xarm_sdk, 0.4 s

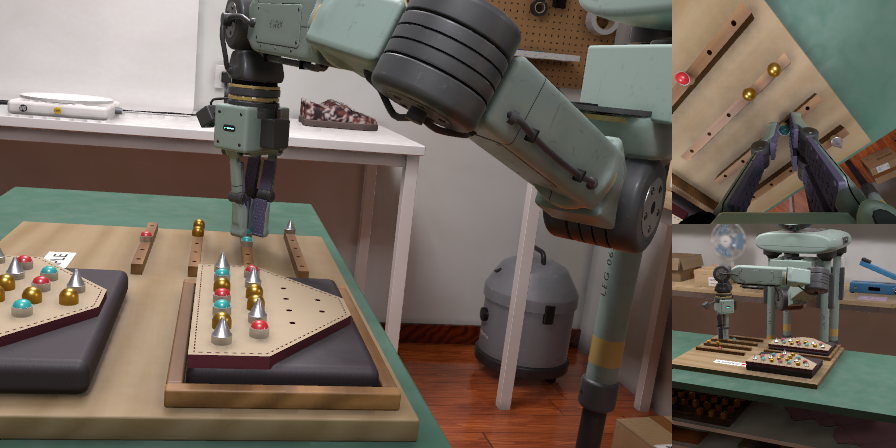R 630 -135 51, 0 0 -100, -67 -74 0, 13. Camera 671 789 258, -16 -96 -21, -99 15 9
arm.set_servo_cartesian([630.4, -135.3, 50.6, 179.8, 0.0, -42.2])
arm.set_gripper_position(93)

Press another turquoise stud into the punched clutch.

arm.set_servo_cartesian([630.4, -134.8, 60.6, 179.7, -0.1, -42.2])
arm.set_gripper_position(0)
